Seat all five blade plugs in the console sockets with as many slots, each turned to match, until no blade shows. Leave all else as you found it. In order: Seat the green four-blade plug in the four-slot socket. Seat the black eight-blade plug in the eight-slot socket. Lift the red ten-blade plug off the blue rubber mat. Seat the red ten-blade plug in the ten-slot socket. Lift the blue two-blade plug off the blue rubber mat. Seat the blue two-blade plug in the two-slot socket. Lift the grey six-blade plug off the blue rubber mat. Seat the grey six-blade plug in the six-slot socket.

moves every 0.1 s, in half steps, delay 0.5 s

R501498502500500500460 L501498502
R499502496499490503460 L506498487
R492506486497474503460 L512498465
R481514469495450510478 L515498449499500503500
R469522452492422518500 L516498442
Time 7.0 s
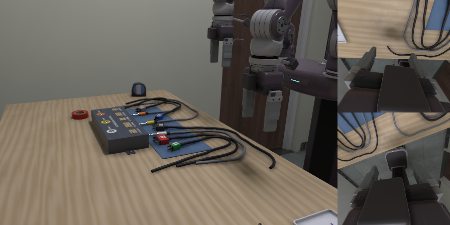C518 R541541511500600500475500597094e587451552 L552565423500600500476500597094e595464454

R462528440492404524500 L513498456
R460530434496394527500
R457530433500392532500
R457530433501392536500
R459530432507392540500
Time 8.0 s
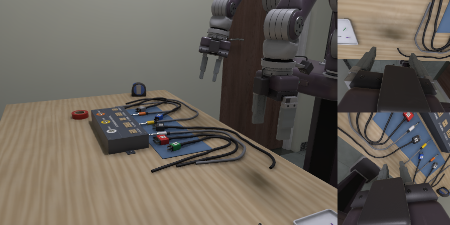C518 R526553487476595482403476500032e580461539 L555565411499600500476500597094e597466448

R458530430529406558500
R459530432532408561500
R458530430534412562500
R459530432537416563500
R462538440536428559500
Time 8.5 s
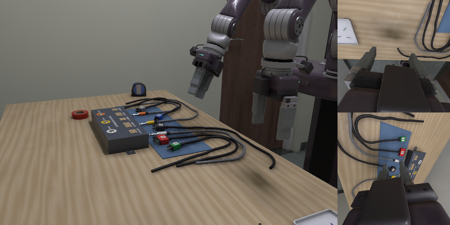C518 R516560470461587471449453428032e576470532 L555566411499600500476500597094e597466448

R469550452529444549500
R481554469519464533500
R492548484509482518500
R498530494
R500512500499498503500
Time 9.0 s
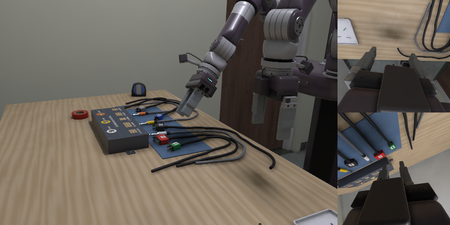C518 R505570452446573459539479411032e572487522 L555566411499600500476500597094e597466448

hold
hold
hold
hold
hold
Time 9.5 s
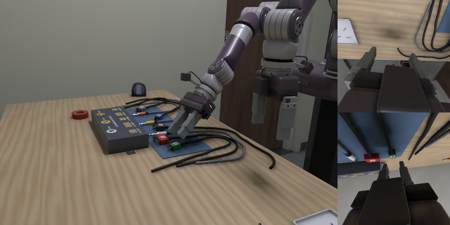C518 R501581445441567455561500420032e570504518 L555566411499600500476500597094e597466448

R501496504
R502496506 L501496504
R502496506 L501494504
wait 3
R503508501
R502518499
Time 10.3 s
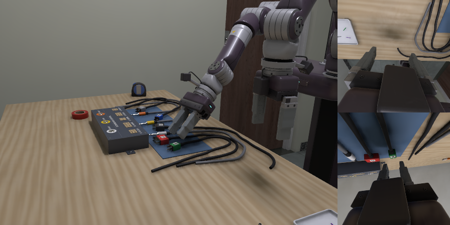C518 R501581446441567455561500421032e570505518 L555565411500600500476500597094e597466448

R500526500
R500528500
R501526502
R503516501
R501506504 L503498503
hold
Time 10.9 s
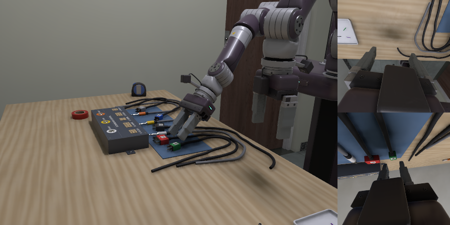C518 R501583446441567455561500421032e570507518 L555565411499600500476500597094e597466448

hold
hold
R503498501500500500468
hold
hold
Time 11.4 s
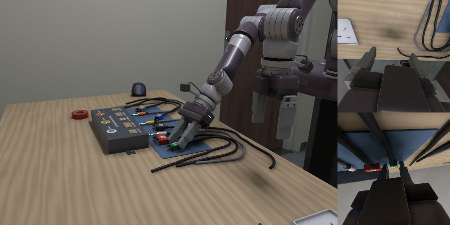C518 R501589445441567455561500421032e570512518 L555565411500600500476500597094e597466448

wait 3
R501478504
R500458504497502499500
R492436512491512493500
R480430525481526484500
R461444545463548471500
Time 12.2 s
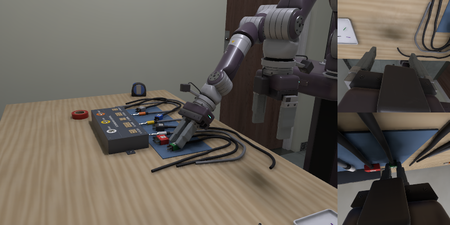C518 R501589445441567455561500421019e570512518 L555565411500600500476500597094e597466448

R448468559451566461500
R438482567442576456500
R435486570438580455500
R433488571436582456500
R433488571436582456500
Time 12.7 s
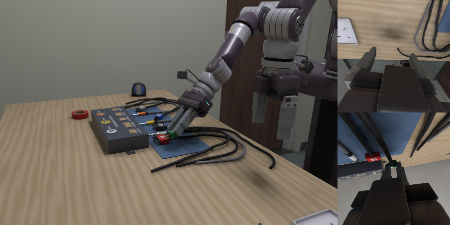C518 R498578447441567455553491416019e569502519 L555565411500600500476500597094e597465448

R435490570437582458500
R435488570437582460500
R435490570436584460500
R433488571436584460500
R435488570436582462500
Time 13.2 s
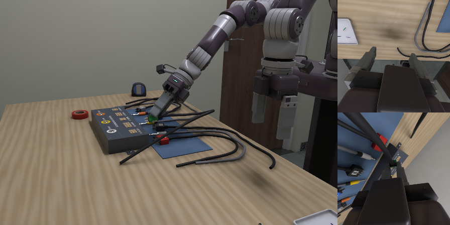C518 R480573465439569460473435429019e559498529 L555565411499600500476500597094e597465448

R435490570435584465500
R435490570434584468500
R437490569434582468500
R454494569442572473500
R472502566453560477500
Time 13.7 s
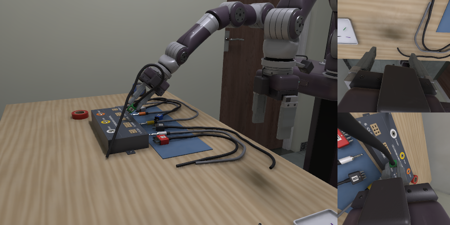C518 R462570483438571466422438513019e551501538 L555565411499600500476500597094e597465448

R495506553472538487500
R509508539487518494500
R512506521497506497500
hold
hold
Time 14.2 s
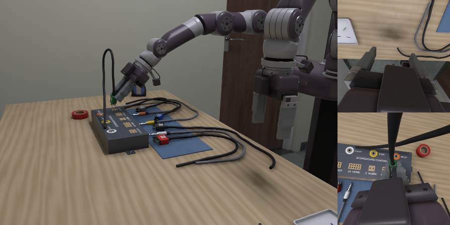C518 R448569499437572471445485582019e545507544 L555565411499600500476500597094e597465448

hold
hold
R503506503499498498500
R504516505500496496500
R504518505500496496500
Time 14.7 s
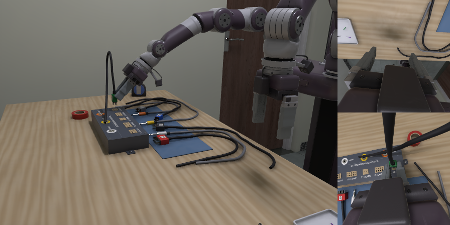C518 R448571507437572472460500592019e544504548 L555565411499600500476500597094e597466448

R503514503499498498500
R503508501
R503506501500498500500
hold
R501502502500502500500
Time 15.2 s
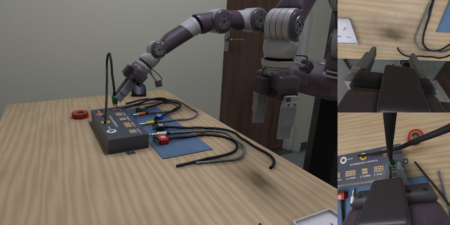C518 R448573507438573472459500591019e544506548 L555565411499600500476500597094e597465448

R501502502500502500500
R500502500
R501502502
R499504503500502500500
R501508504
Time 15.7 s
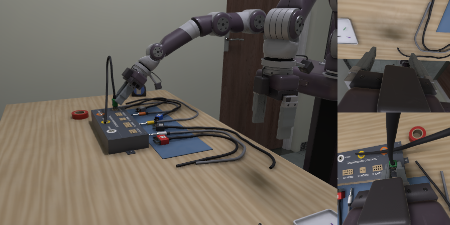C518 R448575507439574470457501590019e543508549 L555565411499600500476500597094e597465448

R503512503500500500500
hold
hold
hold
R501512504500498496500
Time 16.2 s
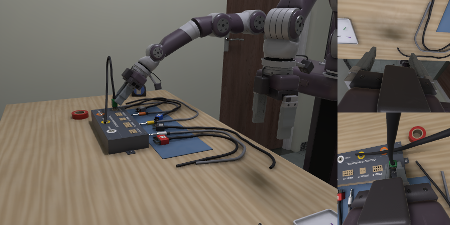C518 R447576507439574471459501591019e543509548 L555565411499600500476500597094e597466448

R501514504500498494500
R503516503496498500500
R503520503496500506500
R504522505504500505500
R503522503511500502500
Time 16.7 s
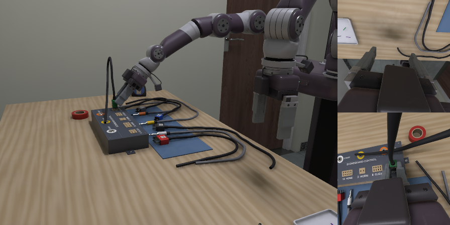C518 R448576507439573471459501591019e543510549 L555565411499600500476500597094e597466448

R503522501512500493500
R501520502509498486500
R501518504501498485500
R502514506493500494500
R504516505496500500500
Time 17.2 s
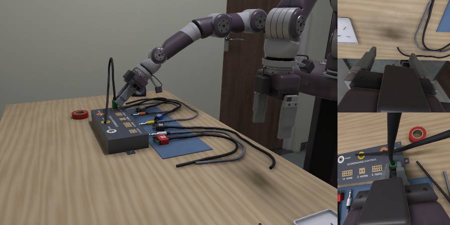C518 R448577507436570469458502591019e543509549 L555565411499600500476500597094e597466448

R503514503501500502500
R503508503
R503502503
R503500503
hold
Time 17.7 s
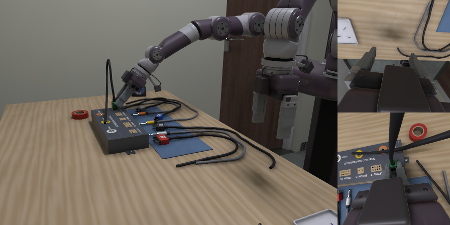C518 R447578507440574471458502591019e542512548 L555565411499600500476500597094e597466448

hold
hold
hold
R503500503500500500522
hold
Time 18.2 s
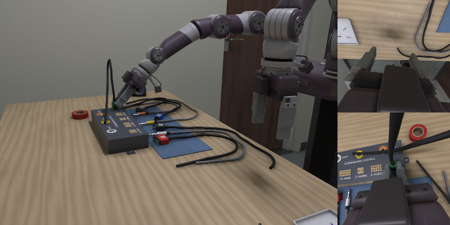C518 R447578507439574471458501591019e543510548 L555565411500600500476500597094e597466448

hold
hold
R506492504
R512484508
R527470513
R545456521
